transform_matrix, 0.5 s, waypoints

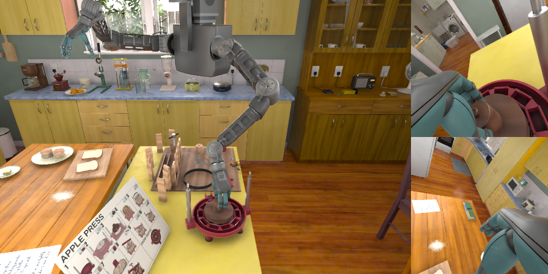R 602 -198 1525, 0 0 -100, 100 0 0, 96, tips 15 -12 123, 21 106 124, 4 106 125, -13 107 122. L 459 535 979, 0 1 -100, -50 -87 0, 39, tips 16 -19 124, 25 -73 125, 7 -73 125, -10 -43 56. Base. Camera 1124 1054 1692, -67 -60 -44, -67 74 0
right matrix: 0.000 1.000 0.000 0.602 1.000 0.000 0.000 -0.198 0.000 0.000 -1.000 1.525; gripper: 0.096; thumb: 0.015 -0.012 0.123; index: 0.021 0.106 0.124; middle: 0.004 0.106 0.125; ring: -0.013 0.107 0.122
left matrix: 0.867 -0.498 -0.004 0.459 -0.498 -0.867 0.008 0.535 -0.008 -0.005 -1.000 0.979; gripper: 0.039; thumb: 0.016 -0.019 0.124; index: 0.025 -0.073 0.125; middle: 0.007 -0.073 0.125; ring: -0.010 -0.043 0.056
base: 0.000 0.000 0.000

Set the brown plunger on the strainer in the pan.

right matrix: -0.001 1.000 0.000 0.602 1.000 0.001 0.000 -0.198 0.000 0.000 -1.000 1.525
left matrix: 0.868 -0.497 -0.004 0.459 -0.497 -0.868 0.009 0.537 -0.008 -0.006 -1.000 0.962; gripper: 0.024; thumb: 0.019 -0.048 0.116; index: 0.022 -0.059 0.121; middle: 0.006 -0.059 0.121; ring: -0.010 -0.042 0.056
